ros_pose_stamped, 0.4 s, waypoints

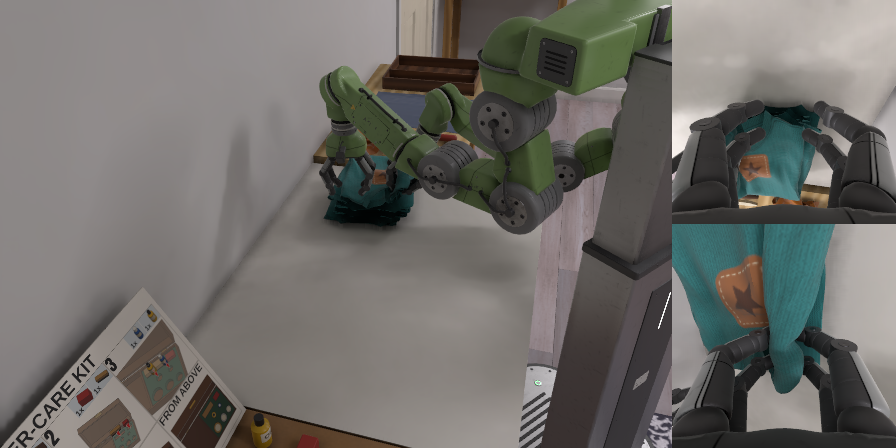R 479 127 85, 29 29 -91, -64 -65 -41, 5, tips 19 -12 144, 18 10 143, -18 7 143, -18 -11 144. L 481 277 139, -3 -3 -100, 71 71 -4, 55, tips 18 41 147, 18 -30 145, -18 -30 145, -18 31 145. Base. Camera -579 984 916, 70 -43 -57, -56 -83 -5
right_pose: {position: {x: 0.4786, y: 0.1275, z: 0.0846}, orientation: {x: -0.904, y: 0.373, z: -0.080, w: 0.193}}
right_gripper: {position: 0.0054}
right_thumb: {thumb_x: 0.0188, thumb_y: -0.0117, thumb_z: 0.1443}
right_index: {index_x: 0.0184, index_y: 0.0097, index_z: 0.1428}
right_middle: {middle_x: -0.0184, middle_y: 0.0069, middle_z: 0.1433}
right_ring: {ring_x: -0.0184, ring_y: -0.0113, ring_z: 0.1438}
left_pose: {position: {x: 0.4812, y: 0.2774, z: 0.1391}, orientation: {x: -0.382, y: -0.924, z: 0.019, w: 0.008}}
left_gripper: {position: 0.0548}
left_thumb: {thumb_x: 0.0184, thumb_y: 0.0406, thumb_z: 0.1466}
left_index: {index_x: 0.0184, index_y: -0.0302, index_z: 0.1452}
left_middle: {middle_x: -0.0184, middle_y: -0.0301, middle_z: 0.1453}
left_ring: {ring_x: -0.0184, ring_y: 0.0305, ring_z: 0.1452}
base: {forward: 0.0000, left: 0.0000, turn_left: 0.000}

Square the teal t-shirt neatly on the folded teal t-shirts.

right_pose: {position: {x: 0.4782, y: 0.1272, z: 0.0842}, orientation: {x: -0.904, y: 0.373, z: -0.081, w: 0.194}}
right_gripper: {position: 0.0000}
right_thumb: {thumb_x: 0.0187, thumb_y: 0.0167, thumb_z: 0.1270}
right_index: {index_x: 0.0184, index_y: -0.0271, index_z: 0.1171}
right_middle: {middle_x: -0.0184, middle_y: -0.0316, middle_z: 0.1146}
right_ring: {ring_x: -0.0184, ring_y: 0.0287, ring_z: 0.1157}
left_pose: {position: {x: 0.5488, y: 0.2550, z: 0.1608}, orientation: {x: -0.382, y: -0.923, z: 0.032, w: 0.014}}
left_gripper: {position: 0.0704}
left_thumb: {thumb_x: 0.0184, thumb_y: 0.0433, thumb_z: 0.1469}
left_index: {index_x: 0.0184, index_y: -0.0432, index_z: 0.1461}
left_middle: {middle_x: -0.0184, middle_y: -0.0431, middle_z: 0.1463}
left_ring: {ring_x: -0.0184, ring_y: 0.0425, ring_z: 0.1462}
base: {forward: 0.0001, left: 0.0000, turn_left: 0.000}
